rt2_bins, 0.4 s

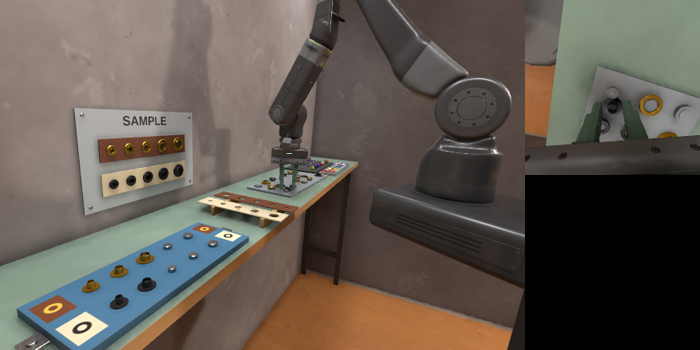R 469 139 25, 0 0 -100, 62 78 0, 27. Base. Camera -217 654 244, 83 -51 -22, -51 -86 5

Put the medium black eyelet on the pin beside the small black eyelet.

0 128 128 128 128 128 128 255 128 128 128
